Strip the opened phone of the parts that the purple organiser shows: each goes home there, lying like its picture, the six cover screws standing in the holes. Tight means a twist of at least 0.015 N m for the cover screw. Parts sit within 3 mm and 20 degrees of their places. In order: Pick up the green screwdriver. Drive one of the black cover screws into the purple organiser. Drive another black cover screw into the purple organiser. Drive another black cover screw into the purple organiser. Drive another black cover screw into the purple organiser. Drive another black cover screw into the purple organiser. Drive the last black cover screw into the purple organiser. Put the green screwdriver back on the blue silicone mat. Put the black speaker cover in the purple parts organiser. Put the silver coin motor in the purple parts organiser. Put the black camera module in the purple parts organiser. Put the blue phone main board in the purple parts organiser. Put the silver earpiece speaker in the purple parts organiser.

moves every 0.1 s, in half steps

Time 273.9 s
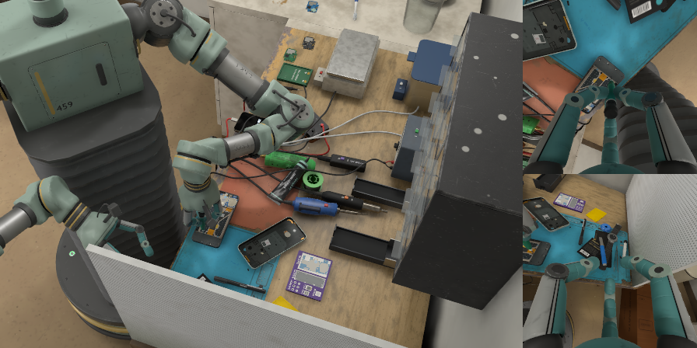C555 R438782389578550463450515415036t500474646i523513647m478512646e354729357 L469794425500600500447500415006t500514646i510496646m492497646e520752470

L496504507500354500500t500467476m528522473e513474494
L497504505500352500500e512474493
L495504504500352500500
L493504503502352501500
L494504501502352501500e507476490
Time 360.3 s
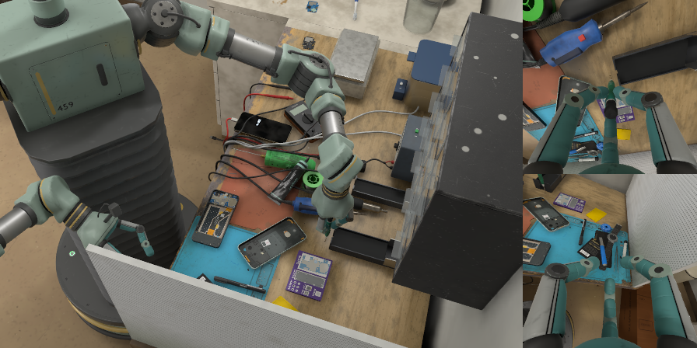C555 R438782389578550463450515415036t500474646i523513647m478512646e354729357 L545796423500600500600500492007t500514646i510495647m492497646e531739492

hold
hold
L496496502
hold
hold
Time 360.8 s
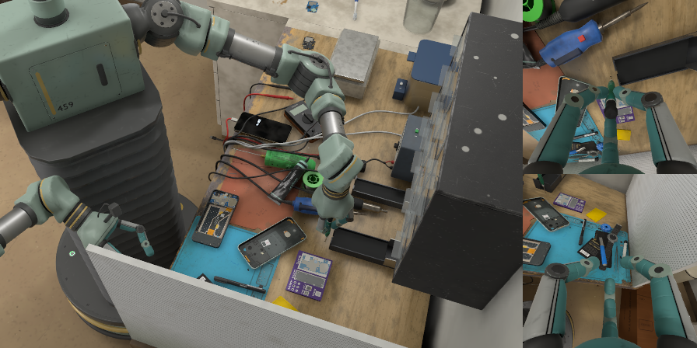C555 R438782389578550463450515415036t500474646i523513647m478512646e354729357 L545796423500600500600500492007t500514646i510495647m492497646e531739493

hold
hold
hold
hold
hold
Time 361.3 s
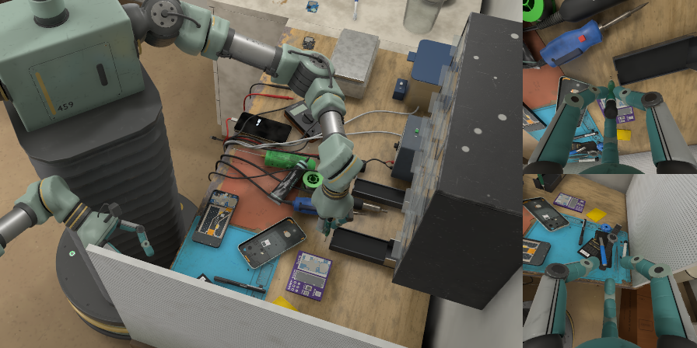C555 R438782389578550463450515415036t500474646i523513647m478512646e354729357 L545796423500600500600500492007t500514646i510495647m492497646e531739493

hold
hold
hold
hold
hold
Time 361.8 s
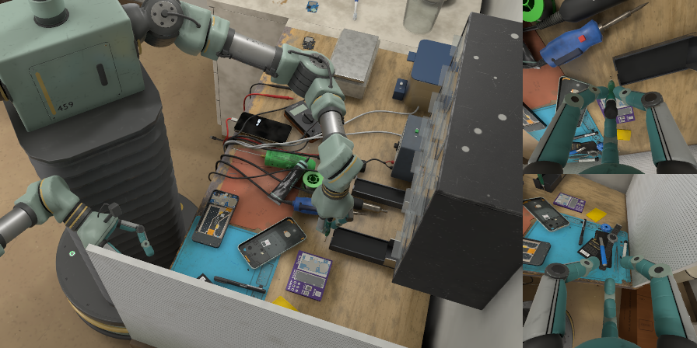C555 R438782389578550463450515415036t500474646i523513647m478512646e354729357 L545796423500600500600500492007t500514646i510495647m492497646e531739493

hold
hold
hold
hold
hold
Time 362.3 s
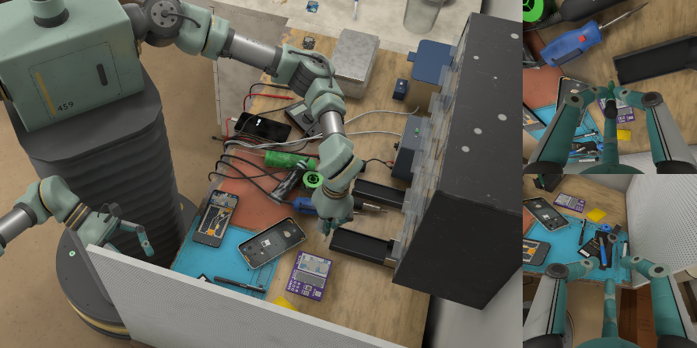C555 R438782389578550463450515415036t500474646i523513647m478512646e354729357 L545796423500600500600500492007t500514646i510495647m492497646e531739493

hold
hold
hold
hold
hold
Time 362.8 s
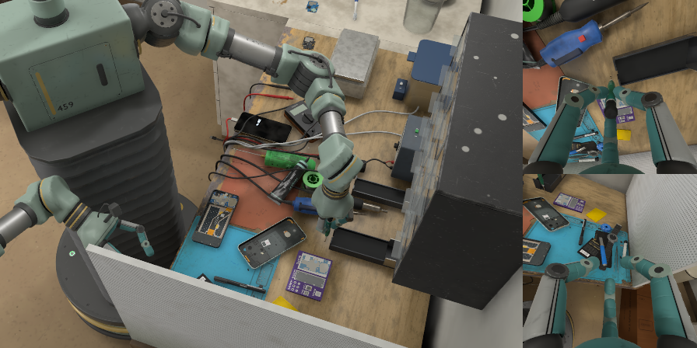C555 R438782389578550463450515415036t500474646i523513647m478512646e354729357 L545796423500600500600500492007t500514646i510495647m492497646e531739493

hold
hold
hold
hold
hold
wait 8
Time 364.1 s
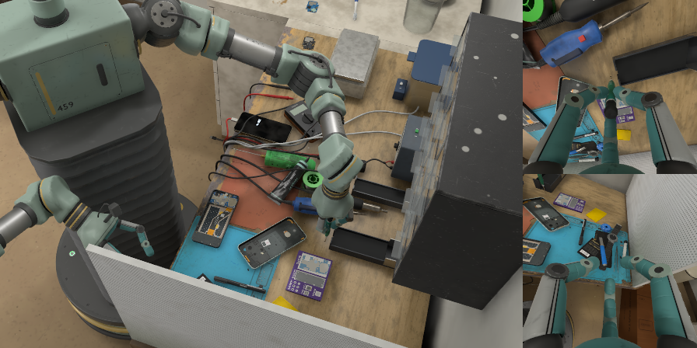C555 R438782389578550463450515415036t500474646i523513647m478512646e354729357 L545796423500600500600500492007t500514646i510495647m492497646e531739493

hold
hold
hold
hold
hold
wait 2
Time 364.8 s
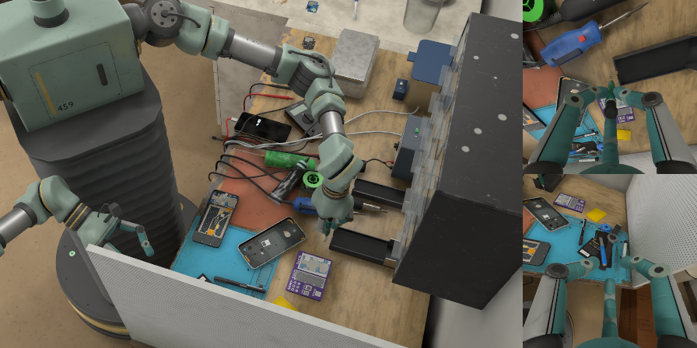C555 R438782389578550463450515415036t500474646i523513647m478512646e354729357 L545796423500600500600500492007t500514646i510495647m492497646e531739493

hold
hold
hold
hold
hold
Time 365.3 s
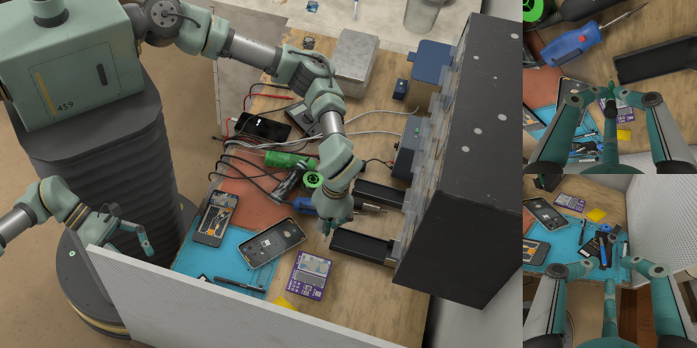C555 R438782389578550463450515415036t500474646i523513647m478512646e354729357 L545796423500600500600500492007t500514646i510495647m492497646e531739493

hold
hold
hold
hold
L497494501
hold
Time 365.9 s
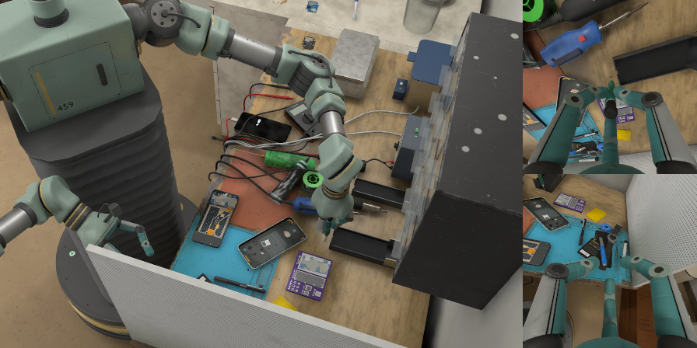C555 R438782389578550463450515415036t500474646i523513647m478512646e354729357 L545796423500600500600500492007t500514646i510495647m492497646e531739493

L497492501
hold
L497492501
L497492501
L497490501
